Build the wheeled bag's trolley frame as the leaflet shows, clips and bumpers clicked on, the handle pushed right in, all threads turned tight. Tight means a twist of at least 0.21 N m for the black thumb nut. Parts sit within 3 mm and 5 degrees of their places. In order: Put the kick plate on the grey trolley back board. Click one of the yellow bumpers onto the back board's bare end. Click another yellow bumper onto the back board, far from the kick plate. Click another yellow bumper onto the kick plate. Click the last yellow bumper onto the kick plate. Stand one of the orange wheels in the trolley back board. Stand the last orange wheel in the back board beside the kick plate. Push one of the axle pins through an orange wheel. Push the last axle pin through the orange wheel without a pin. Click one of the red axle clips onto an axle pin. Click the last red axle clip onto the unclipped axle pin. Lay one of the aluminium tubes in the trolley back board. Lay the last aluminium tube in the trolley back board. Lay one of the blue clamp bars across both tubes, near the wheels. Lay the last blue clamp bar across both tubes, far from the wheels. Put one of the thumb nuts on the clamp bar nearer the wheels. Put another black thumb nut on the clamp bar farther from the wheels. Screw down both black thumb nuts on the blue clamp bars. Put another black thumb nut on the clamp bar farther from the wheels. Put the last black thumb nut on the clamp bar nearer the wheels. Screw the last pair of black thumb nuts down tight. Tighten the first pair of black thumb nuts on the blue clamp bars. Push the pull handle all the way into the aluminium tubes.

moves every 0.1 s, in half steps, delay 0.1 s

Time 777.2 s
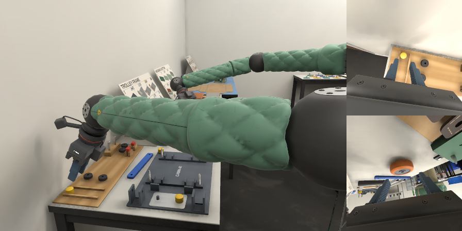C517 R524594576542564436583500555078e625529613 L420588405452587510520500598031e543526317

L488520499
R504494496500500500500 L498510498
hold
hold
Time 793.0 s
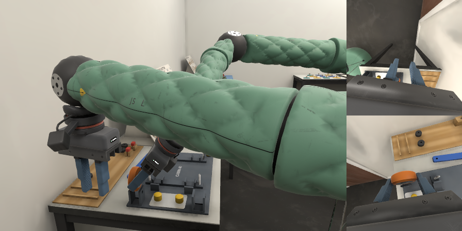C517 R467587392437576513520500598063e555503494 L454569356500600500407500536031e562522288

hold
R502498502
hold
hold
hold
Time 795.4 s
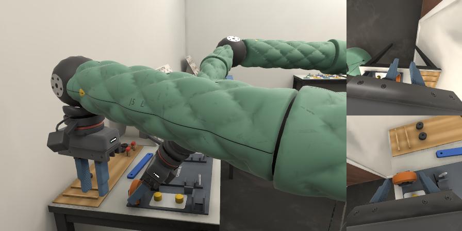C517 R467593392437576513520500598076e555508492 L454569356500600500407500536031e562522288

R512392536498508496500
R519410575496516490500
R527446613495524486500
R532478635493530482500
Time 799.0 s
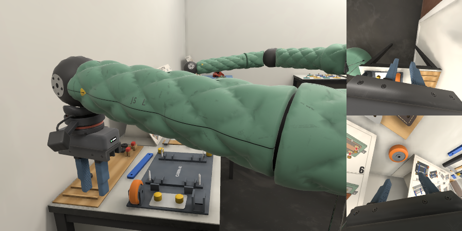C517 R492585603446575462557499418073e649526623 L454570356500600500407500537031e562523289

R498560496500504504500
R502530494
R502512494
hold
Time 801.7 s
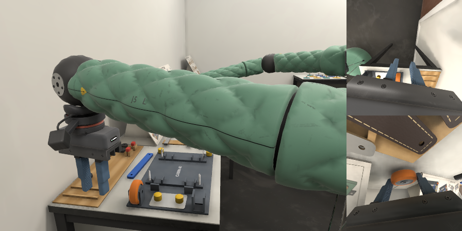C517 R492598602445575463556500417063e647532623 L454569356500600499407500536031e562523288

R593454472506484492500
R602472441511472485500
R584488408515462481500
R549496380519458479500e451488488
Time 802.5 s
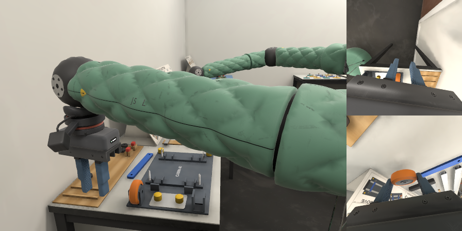C517 R514591568478591464586501449063e649523624 L454570356500600499407500536031e562523288

R508490370526458489500
R506492370528456491500e388482449
R502492372528458493500e387474443
R502492372528458495500e385476435
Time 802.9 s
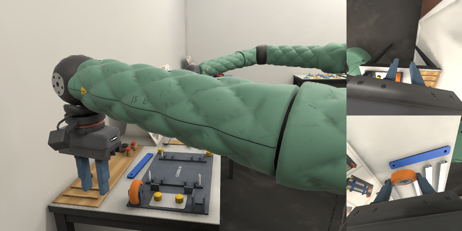C517 R515590541494598479597501478063e630519616 L454569356500600500407500536031e562523288

R502492372528458497500e387476429
R502488374528458499500e388476423
R502490372528458501500e388474413
R500490372528458503500e390474405
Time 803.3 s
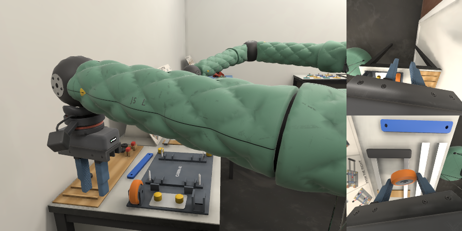C517 R515588511499600501599500512063e604510599 L454569356500600500407500536031e562522288

R499490376526458505500e398476402
R497488376526458509500e403476398
R496488372527456511500e405474388
R496488372525458513500
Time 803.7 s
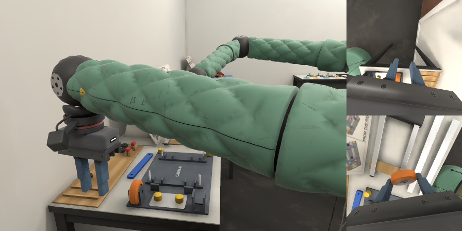C517 R514587488493598517593500538063e590505585 L454569356500600500407500536031e562522288

R494486374525458515500
R494488374523458517500
R494488372521458517500
R494488372519458519500e443480376
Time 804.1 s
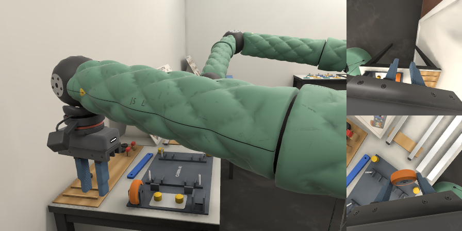C517 R512585462476593529577500564063e574499561 L454569356500600500407500536031e562523288

R492486366519458521500
R492484366517458523500
R492486364515458523500
R492486366513458525500
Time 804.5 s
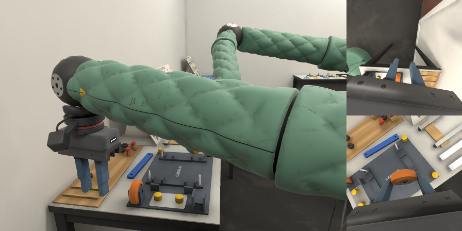C517 R510583434453583530555500584063e564494536 L454569355500600500407500536031e562523288

R494486368511460526500
R496484366509464524500
R496486364507468520500
R496486372503476514500
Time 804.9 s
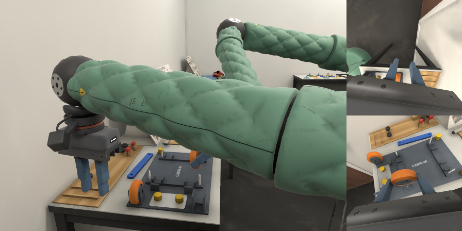C517 R509581402432570520528499596063e558490506 L454569356500600500407500536031e562523288

R497490384500484510500
R500502416500492506500
R502514452500496504500
R501514484
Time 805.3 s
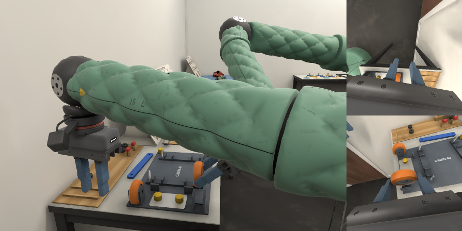C517 R508581384427567516521499598063e557491492 L454569355500600500407500536031e562523289

R502506498
hold
hold
hold
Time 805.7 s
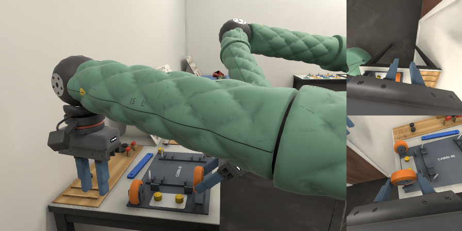C517 R508583383427567515520500598063e557493490 L454569356500600500407500536031e562522289

hold
hold
L502496502
R502496504
R502498506
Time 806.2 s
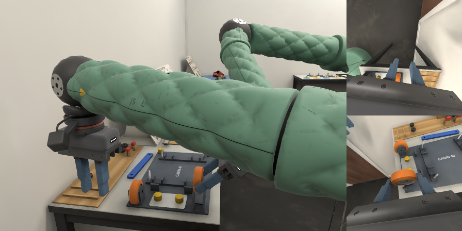C517 R508583383427567515520500598063e557493490 L454569356500600500407500536031e562523288

hold
hold
hold
hold
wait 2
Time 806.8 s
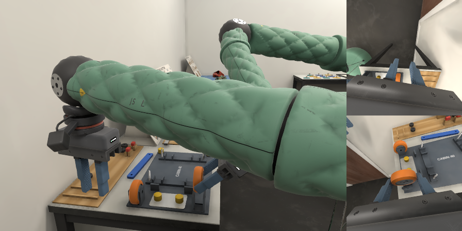C517 R508583384427567515520500598063e557493490 L454569356500600500407500536031e562523288

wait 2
R502498502
R502502502
R502506502
R504508502
R502512502
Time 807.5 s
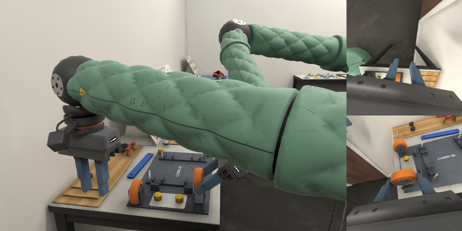C517 R508585384427567515520500598063e557494490 L454569356500600500407500536031e562523288

R502514502
R502516502
R502514502
R502508502
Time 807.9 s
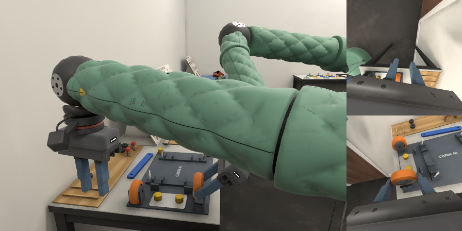C517 R508588384427567515520500598063e557495489 L454569356500600500407500536031e562523288

hold
hold
hold
R504510500
R504524500
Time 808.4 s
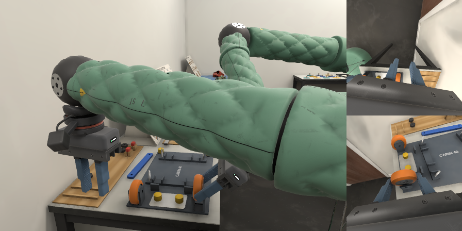C517 R508589384427567515520500598063e556496489 L454569356500600500407500536031e562523288

R502530502
R502524502
R502516502
R504510500500500500513
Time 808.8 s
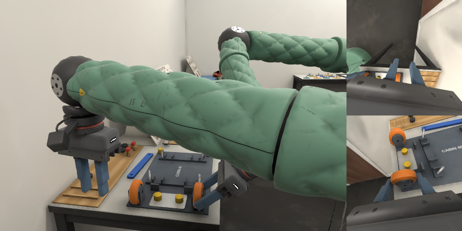C517 R508595384427567515520500598063e556500488 L454569356500600500407500536031e562523288

hold
hold
R502496502
hold
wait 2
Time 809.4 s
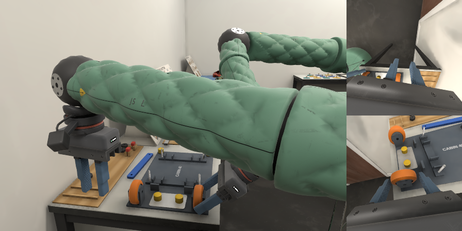C517 R508597384427567515520500598076e556501487 L454569356500600500407500536031e562523288

hold
R502492502 L502496506500500500495
R502468502 L499500526
R502440504498500500460 L494502554496504502500
R505404512498504498460 L486506587484514507500
R505390532498514494460 L481508609475526513500e440498585
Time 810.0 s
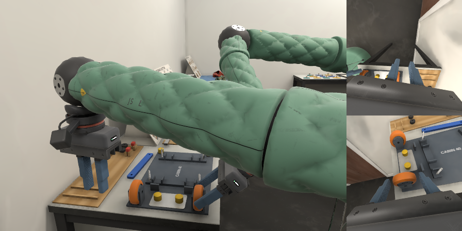C517 R508591384427567515520500598076e556497489 L453570361500600499407500537026e559523292

R513410571495528486477 L477510623467536519500e436490595
R521450613493542478500 L475510623463540524500e440492599
R524482639491548474500 L471510625463542528500e446494598
R524496643487550477500 L471510625465542530500e450494598
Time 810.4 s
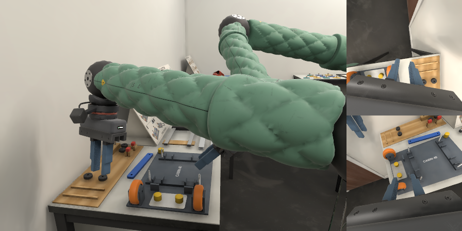C517 R510574397437574525537501593034e558488501 L448573383485597479418500557026e548520308

R524502641485550479500 L471508623467542533500e458498592
R526502639485550479500 L471506625470542535500e462500592
R526502643483550479500 L470506631472542539500e464502596
R528504639481548483500 L470506631476542539500
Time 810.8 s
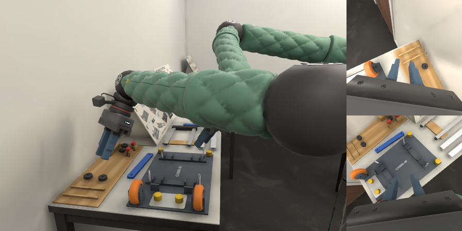C517 R515574426460585534566501575034e561492526 L441575409457584466438500579026e540518325

R526504639481548485500 L472506633480544541500
R524500637479550485500 L472502633482544543500
R524502637477550487500 L472504635486544545500e478522587
R524502633477548489500 L474504633490540544500e480524587
